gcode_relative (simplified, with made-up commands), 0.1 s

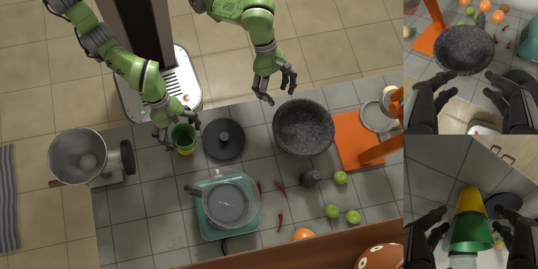R 565 2 1052, 42 18 -89, -38 93 1, 86, tips 18 -51 147, 18 51 147, -18 51 147, -18 -51 147. L 551 311 1090, 60 14 -79, 23 -97 0, 50, tips 18 33 147, 18 -33 147, -18 -33 147, -18 33 146. Camera 853 -33 2043, -26 9 -96, 33 94 0

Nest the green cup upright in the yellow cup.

T1 G91 G1 X-0.8 Y-0.3 Z1.6 A0.0 B0.0 C0.0 S86.8
T2 G91 G1 X0.0 Y0.0 Z0.0 A0.0 B0.0 C0.0 S50.0
